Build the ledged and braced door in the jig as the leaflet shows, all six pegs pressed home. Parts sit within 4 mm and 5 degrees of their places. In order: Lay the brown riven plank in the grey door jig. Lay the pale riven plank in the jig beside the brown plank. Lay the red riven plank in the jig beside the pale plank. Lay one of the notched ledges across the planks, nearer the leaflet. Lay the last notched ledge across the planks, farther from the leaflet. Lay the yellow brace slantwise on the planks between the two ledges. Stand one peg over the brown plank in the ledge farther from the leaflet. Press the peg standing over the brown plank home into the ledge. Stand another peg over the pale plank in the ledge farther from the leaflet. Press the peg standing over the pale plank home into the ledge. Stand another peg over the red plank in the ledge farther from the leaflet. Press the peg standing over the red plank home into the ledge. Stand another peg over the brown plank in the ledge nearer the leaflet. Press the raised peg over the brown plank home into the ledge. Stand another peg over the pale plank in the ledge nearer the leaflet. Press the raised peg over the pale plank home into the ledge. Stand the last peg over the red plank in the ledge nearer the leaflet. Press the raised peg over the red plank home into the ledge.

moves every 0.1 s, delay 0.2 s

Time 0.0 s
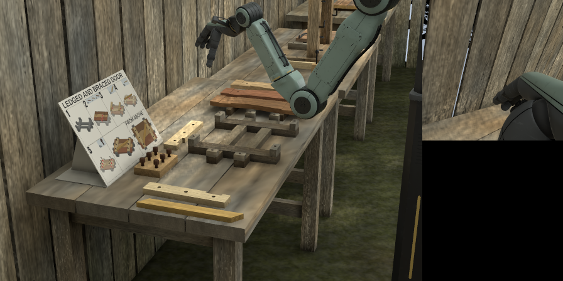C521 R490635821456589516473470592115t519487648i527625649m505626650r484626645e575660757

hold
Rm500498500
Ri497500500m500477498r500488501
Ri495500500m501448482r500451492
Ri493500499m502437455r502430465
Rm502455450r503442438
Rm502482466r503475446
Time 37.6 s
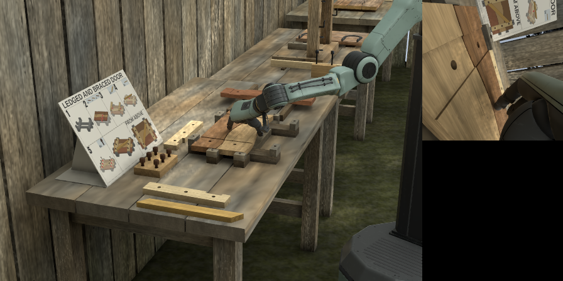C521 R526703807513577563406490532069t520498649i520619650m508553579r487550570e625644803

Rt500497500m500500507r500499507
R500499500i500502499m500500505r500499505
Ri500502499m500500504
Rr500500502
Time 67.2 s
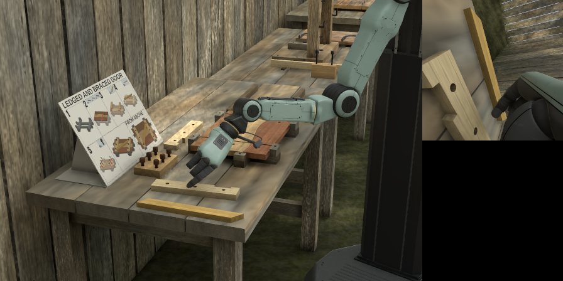C521 R485705707439577517473500404041t520515648i520598650m508553589r487548580e602662763

R500510500
R501512500
R500510500
R500508500
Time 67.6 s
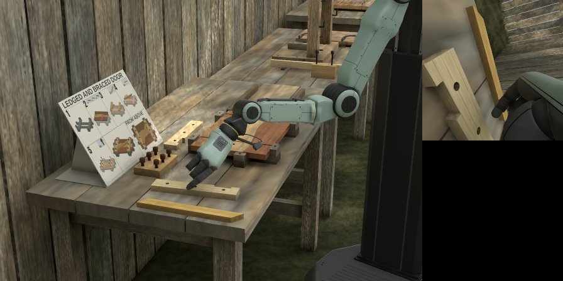C521 R485708707439577517473500404041t520515648i520598650m508553589r487548580e602662763

R500507500t500503500i500498500
R500505500t500506500i500495500
R501503500t500509500i500492500
Rt500511500i500490500
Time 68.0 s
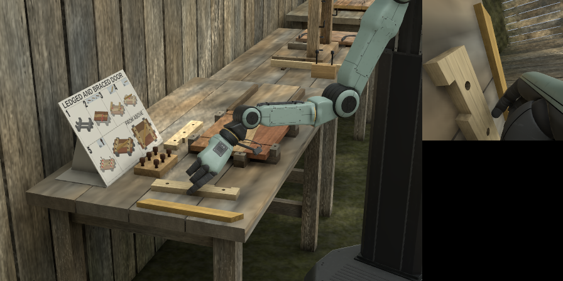C521 R485711707439577517473500404039t520516648i520596650m508553589r487548580e602662763

Rt500510500i500489500
Rt500501500i500497500
Rt501510498i502488498m500499497r500500497
Rt502520495i503479495m500500496r500500496
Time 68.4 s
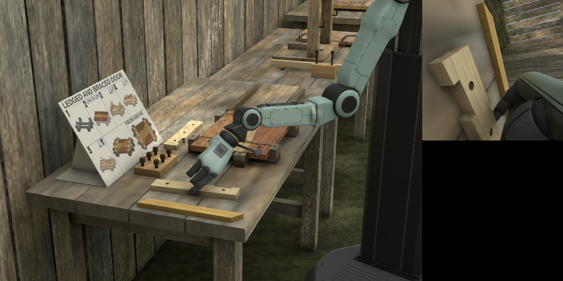C521 R485712707439577517473500404028t519524649i519589650m508553589r487548580e602662763

Rt502524494i503477494m500500496
R500499500t502526494i504474494m500500496r500500497
R500493500m500500496r500500497
R501487502m500500496r500500497
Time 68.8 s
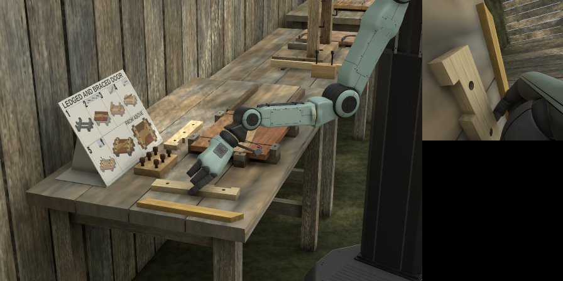C521 R485712707439577517473500404026t520525648i520587650m508553584r487548575e602662763

R504482509m500500496r500501497
R507480517499500501500m500500496r500501497
R511480527
R515483536499501500500m500501497r500501497
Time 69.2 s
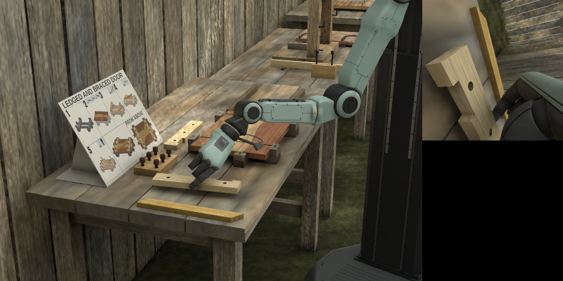C521 R486705710438577516473499404027t520525649i521587650m508553579r487549571e605663766

R518485542498502500500
R520487547498502501500
R521490548499502501500r500502499
R521492549499502500500
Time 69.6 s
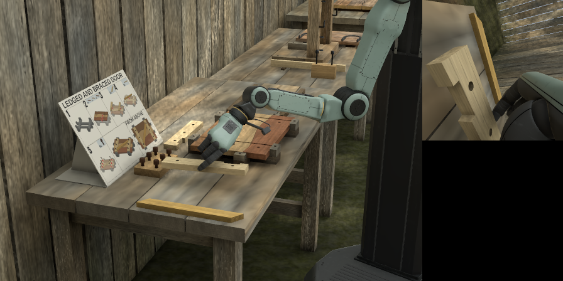C521 R494698729438577515472496404027t520524649i521587650m508554576r487550568e615668774

R521492549498502500500
R520493549498502500500
R521494549499502500500
R521494549499502500500
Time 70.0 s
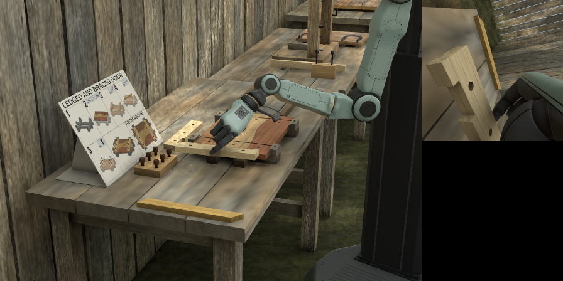C521 R503694750438577514470492405027t520524649i521587650m508554576r487552568e627671781

R519495546499502500500
R518497542499502501500
R515500536
R512503529500502500500
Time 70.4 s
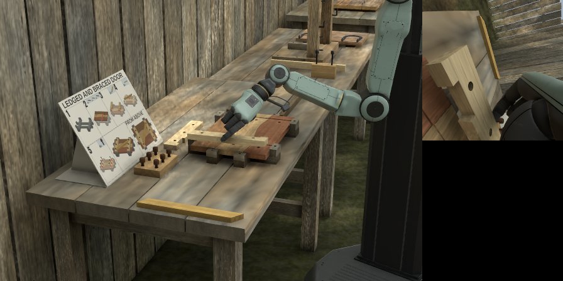C521 R513692772437577513468489406027t520524649i521587650m508554576r487552568e636673784

R507507518t503526494i502475493
R503510508
R501507503
hold
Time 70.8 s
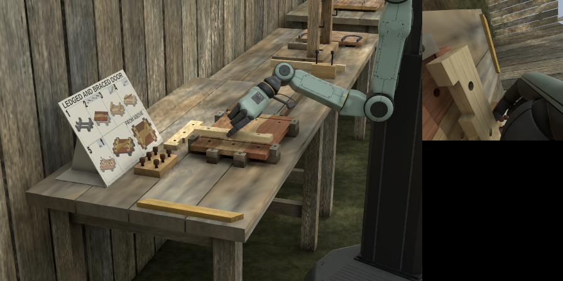C521 R515695779437577514466489406027t521524649i519587650m508554576r487552568e639673784

hold
hold
R500502500501499499500
R499505500
R499507500501499500500
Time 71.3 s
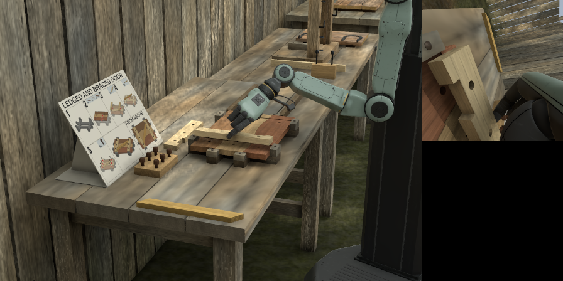C521 R515695779437577514466490406027t521524649i519587650m508554576r487552568e639673784

R500508500
R501507500
R501505500
hold
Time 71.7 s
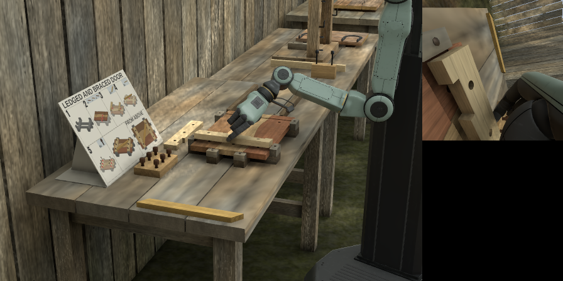C521 R515699779438577514468491406027t521524649i519587650m508554576r487552568e639673784

R500503501
R500501502
R501500503
R501500503
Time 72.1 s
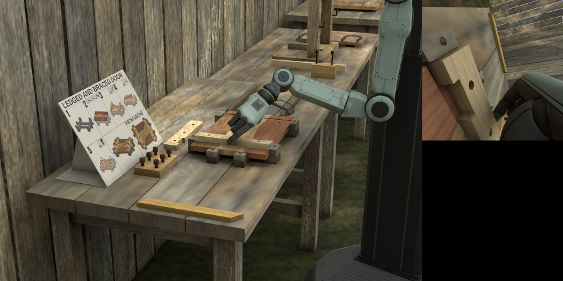C521 R515700779437577514468491406027t521524649i519587650m508554576r487552568e640673784

R501500503t501526494
R501501501503500499500
R500501499505500498500
R499501498506500497500
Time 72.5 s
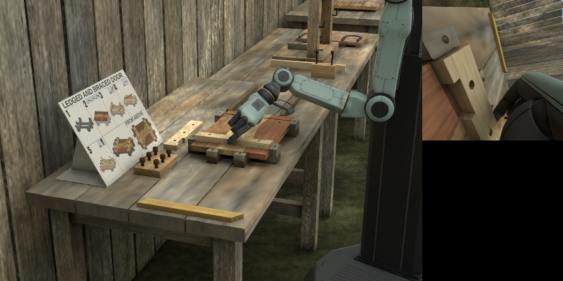C521 R516700781438577515468492406027t521525649i519588650m508554576r487552568e640673784

R499501498506500497500t501519496i503480496
R499501499504500499500t500507499i501493499
Rt500499500i500501500
R500500500
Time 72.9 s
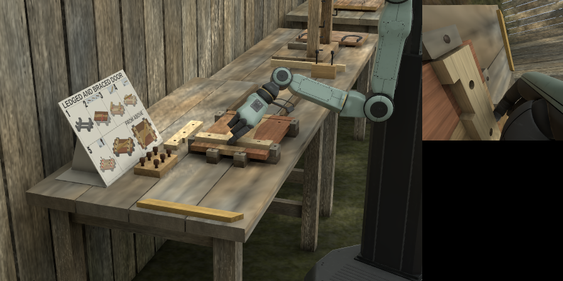C521 R515700780440577522467501405027t520525649i519588650m508554576r487552568e638673784

Ri500501500
Rt500499500
Rt500497500i500502500
Rt499493500i500506500m500499504r500498503
Rt499492500i500508500m500499507r500499506
